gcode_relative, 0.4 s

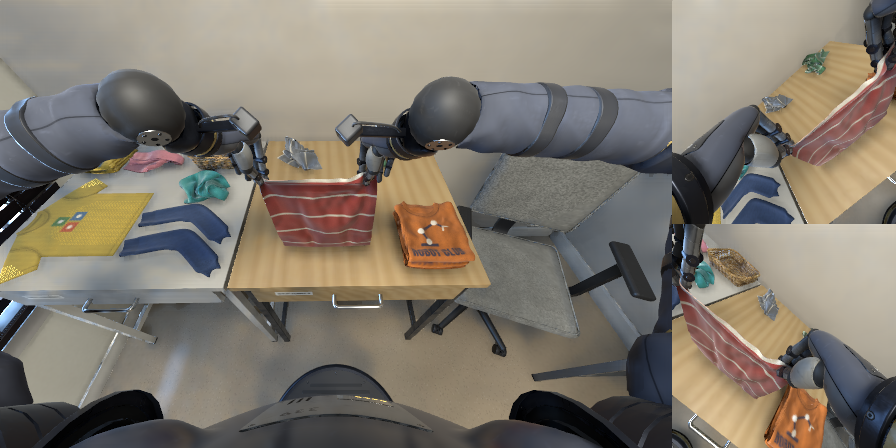R 486 -61 1090, 3 10 -99, 97 23 6, 0, tips 14 47 124, 22 53 126, 3 51 126, -13 47 121, -27 49 109. L 482 151 1098, 4 -10 -99, -98 19 -6, 0, tips 15 -43 124, 22 -50 126, 5 -47 125, -12 -47 122, -28 -49 109. Base. Head 0 52. Camera 125 0 1407, 61 0 -79, 0 -100 0

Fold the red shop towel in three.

T1 G91 G1 X23.3 Y2.0 Z38.1 A0.1 B-0.8 C0.0 S0.4
T2 G91 G1 X23.0 Y2.1 Z38.0 A-0.1 B-0.6 C-0.1 S0.0
